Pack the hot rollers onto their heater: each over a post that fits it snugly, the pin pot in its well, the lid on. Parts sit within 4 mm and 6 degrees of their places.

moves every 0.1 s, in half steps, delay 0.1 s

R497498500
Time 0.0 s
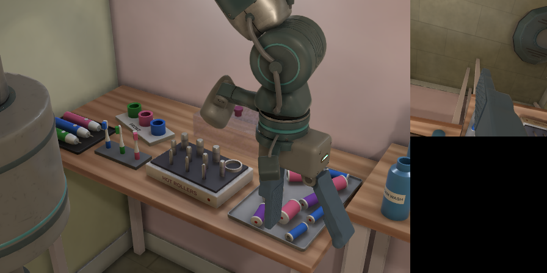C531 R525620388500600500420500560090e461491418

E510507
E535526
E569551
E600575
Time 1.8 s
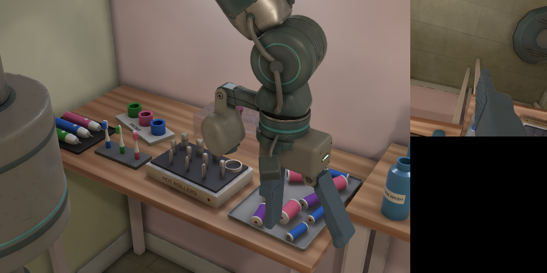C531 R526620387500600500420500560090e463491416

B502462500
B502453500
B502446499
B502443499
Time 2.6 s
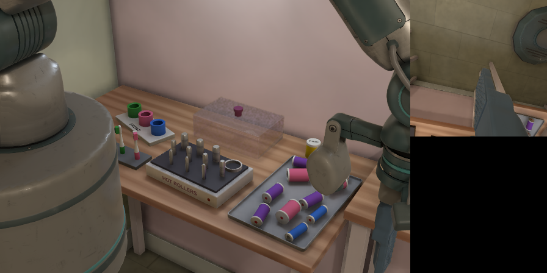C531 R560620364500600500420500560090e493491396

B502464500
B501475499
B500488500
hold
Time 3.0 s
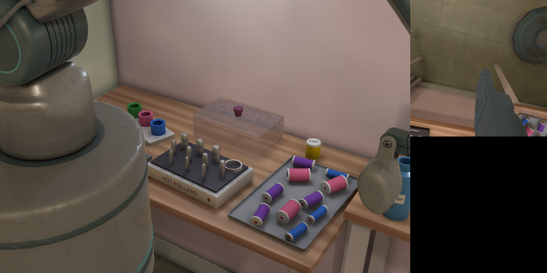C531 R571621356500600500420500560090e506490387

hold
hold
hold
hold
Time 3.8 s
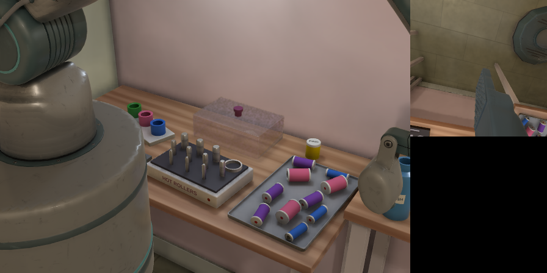C531 R571620356500600500420500560090e507491386

R479488581490502507460
R476484597489504511460
R475484601489506511460
R476482601489504512474
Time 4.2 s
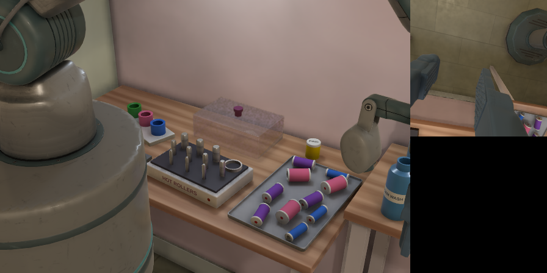C531 R567618374493600493422499563050e506486396

R474480601489504512500
R475478601489504512500
R474478600489506512500
R473478601489506512500
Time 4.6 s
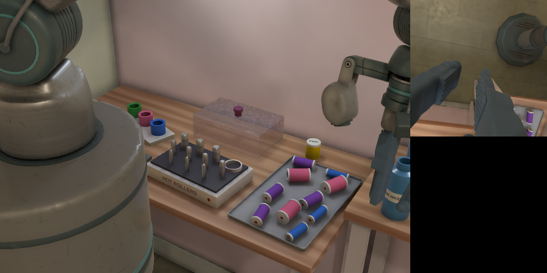C531 R562614396485598484424499565024e506483411

R475478602489504512500
R474478601489504512500
R475478601488504511500
R473480601488506511500
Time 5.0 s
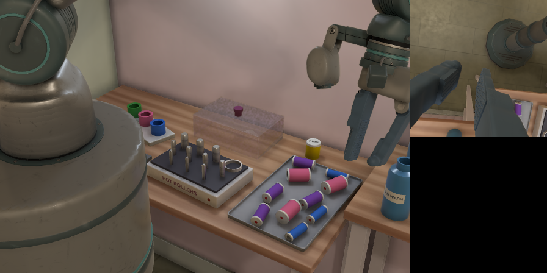C531 R557610417476594476427499568024e505482424

R474480601491506511500
R475482601491504511500
R475484603490504513500
R474486604489506511500
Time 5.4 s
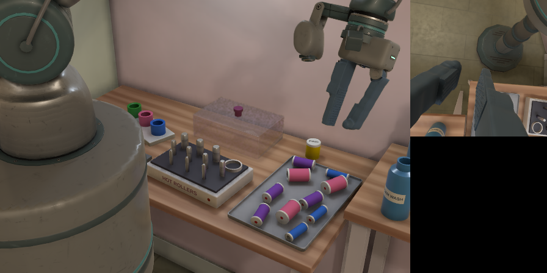C531 R552607439468590469429499570024e505483437

R473492603489506511500
R474496598489504511500
R478504581490504510500
R484508561495504509500
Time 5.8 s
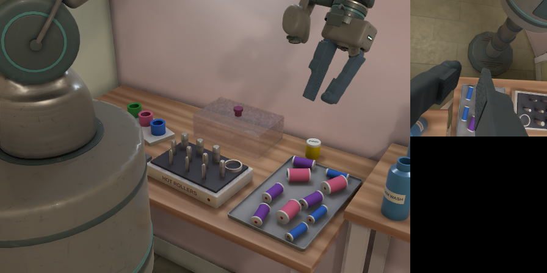C531 R547605460460584462431500573024e506490451

R490506532
hold
R496498499
R496498499
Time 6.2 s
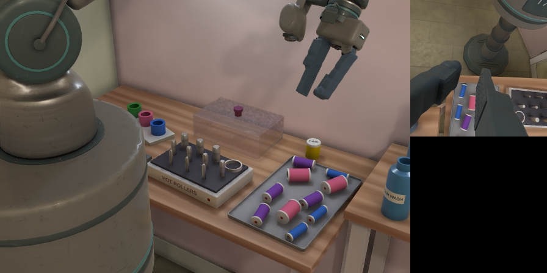C531 R546607466457582461432500574024e508494457

hold
hold
R496496499
R493496499
hold
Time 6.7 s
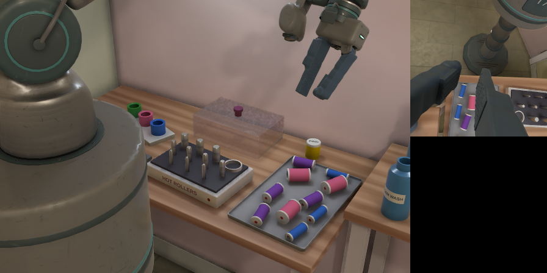C531 R546607466457582461432499574024e508494457

hold
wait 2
R497500500
R497508500e503516503
R497518500e503528503
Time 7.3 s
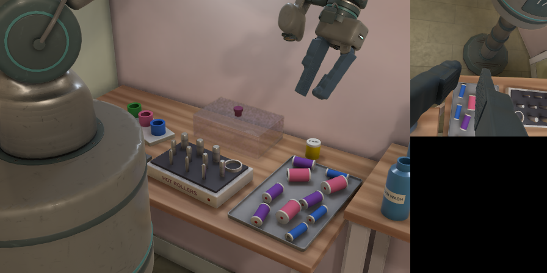C531 R546607466457582462432499574024e507494457

R496528499e501536501
R496534499e501542501
R496540499e503548503
R499548499e504552504
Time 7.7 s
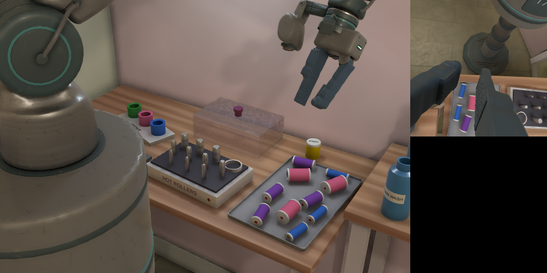C531 R546613466457582462432499574024e507500457

R499552499e506554505
R497548500e504552504
R497542500e502548504
R496538499e502546504
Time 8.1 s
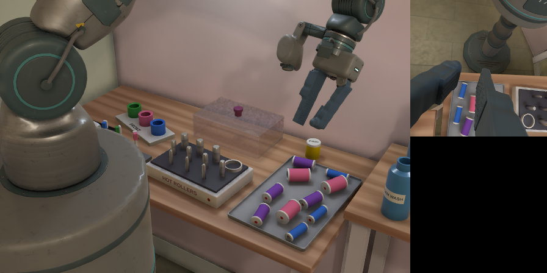C531 R546624466457582461432499574024e508510457

R496540499e503546503
R497538500e503546503
R497536500e500544503
R497538500e501546501
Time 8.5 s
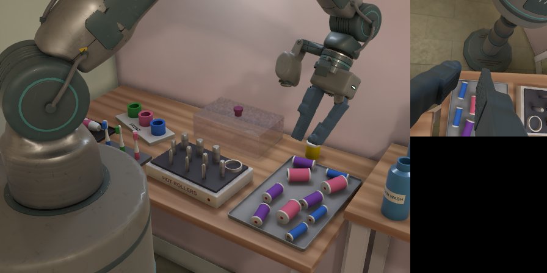C531 R546633466457582461432499574024e508519457

R496538499e501546501
R497540500e503548503
R497540500e503546503
R497538500e503546503
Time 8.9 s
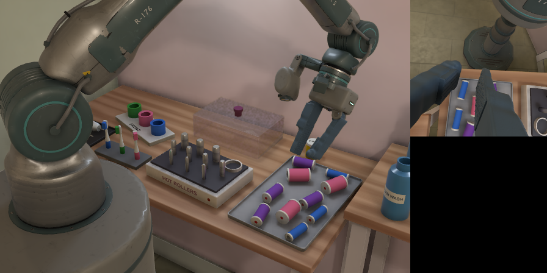C531 R546642466457582462432499574024e508528457

R496540499e503546503
R497540497e503546503
R499538499e503544503
R497534500e501542501
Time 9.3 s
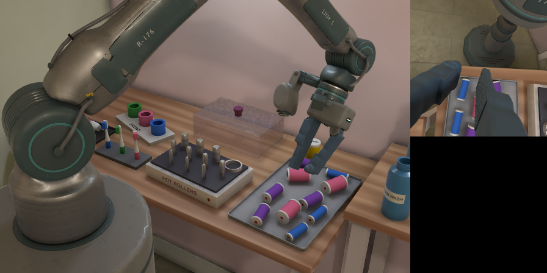C531 R545651466457582461432499574024e508537457

R497534500e500542503
R497536500e500544503
R497538500e503546503
R497540500e503546503
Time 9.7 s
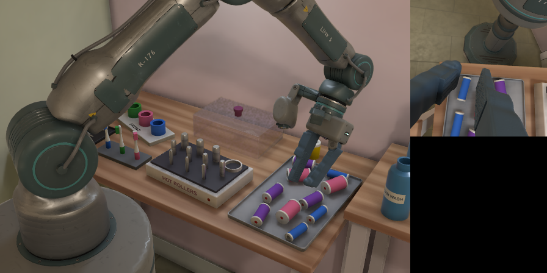C531 R546659466457582461432499574024e508545457

R497538500e501544501
R499538499e501544501
R497536497e501544501
R496538499e501544501
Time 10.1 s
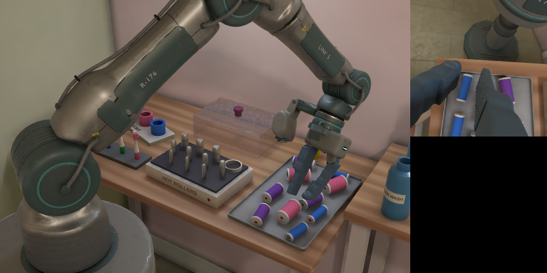C531 R546668466457582462432499574024e508554457

R497538500e500546503
R497536500e500546503
R497532500e499544501
R497524500e499536501
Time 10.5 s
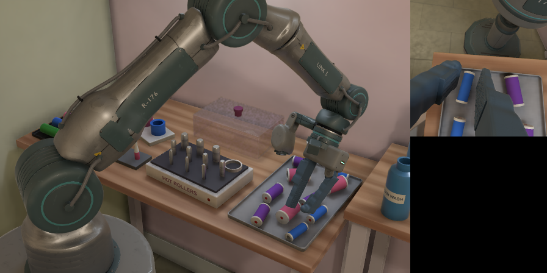C531 R546676466457582461432499574024e508563457

R497516500e501526501
R499508499
R499502499
hold
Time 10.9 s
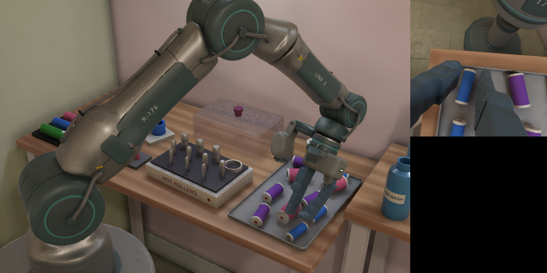C531 R546680466457582461432499574024e507567456

hold
R499500501500500497500
R503504508505500491500
R508510512512500487500
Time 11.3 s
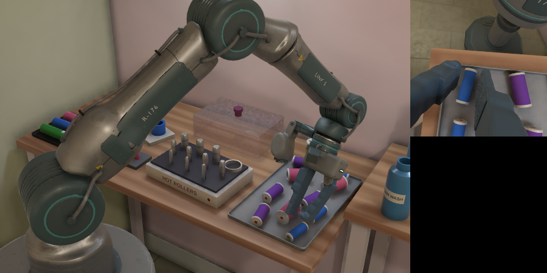C531 R546681467458582462432500574024e507567457

R506516508509500490500
R501522501
R499532501
R497536500
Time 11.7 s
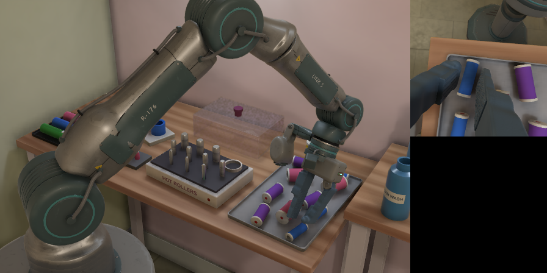C531 R547685468463586466432500574024e507566456

R497534500
R497524500
R497514500
R499508499
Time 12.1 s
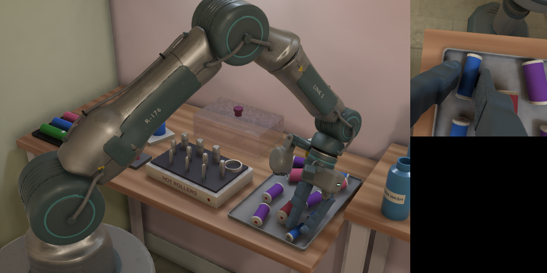C531 R547692468463586466432500574024e509570458

hold
hold
R497496500501500499476
hold
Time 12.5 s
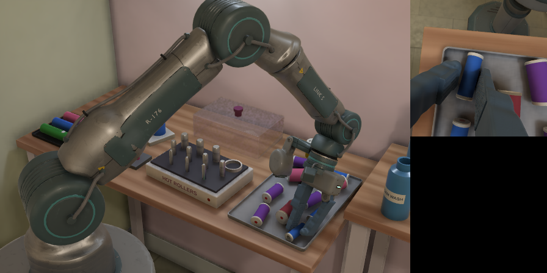C531 R547693468463586466432500574024e510571458

hold
hold
hold
R497488500
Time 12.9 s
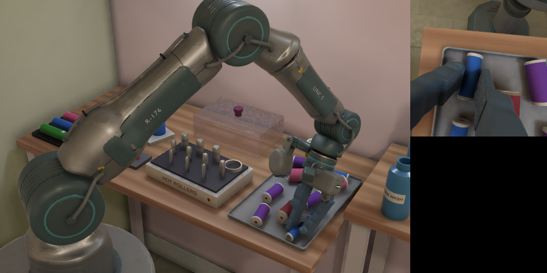C531 R547692468463587466432500574020e510570458

R497478500
R497468500
R497460500499502499500
R492444506498506493500
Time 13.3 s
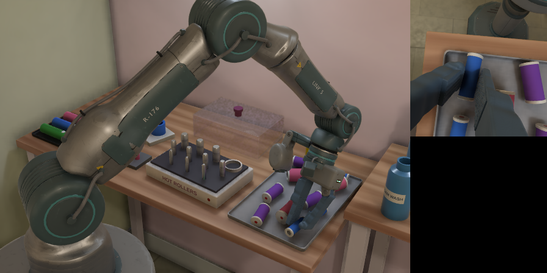C531 R547688468464587466433500574020e508568457

R482432514499510486500
R472434521501514477500
R467446525503518471500
R467458528503522470500
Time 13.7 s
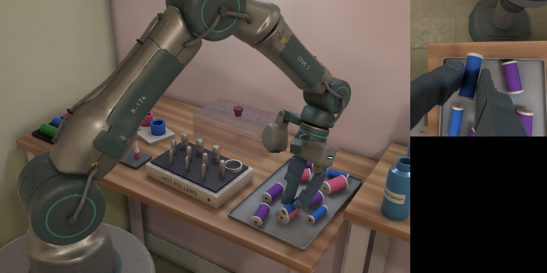C531 R543675472472591469440508579020e499558455

R468466529502522468500
R468472530503522467500
R466474530503522468500
R465478528502522468500
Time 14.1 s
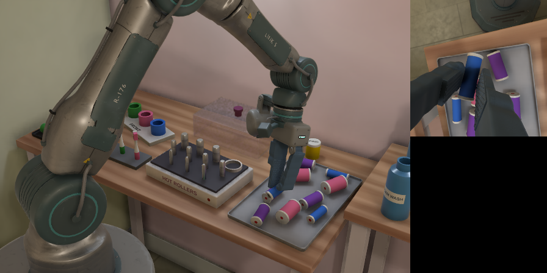C531 R537669478490596474457519588020e485547452

R467480527500520468500
R466482528502520467500
R468482528502522467500
R468484526503522468500
